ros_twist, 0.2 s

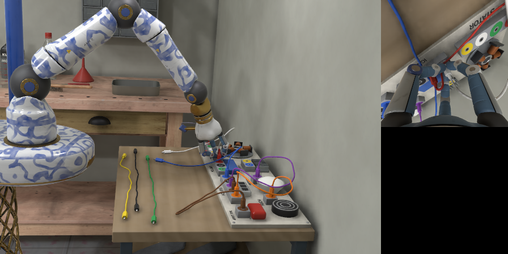R 595 246 44, 30 31 -90, 65 63 44, 4, tips 0 -5 140, 9 7 144, -10 9 145. Base. Camera 665 -1264 562, -10 96 -27, 99 13 6

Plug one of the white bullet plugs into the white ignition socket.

twist: {linear: {x: 0.000, y: -0.004, z: 0.014}, angular: {x: 0.00, y: 0.00, z: 0.00}}
gripper: {position: 0.028}
thumb: {thumb_x: 0.000, thumb_y: 0.000, thumb_z: 0.000}
index: {index_x: 0.000, index_y: 0.000, index_z: 0.000}
middle: {middle_x: 0.000, middle_y: 0.000, middle_z: 0.000}
cmd_vel: {linear: {x: 0.000, y: 0.000}, angular: {z: 0.00}}
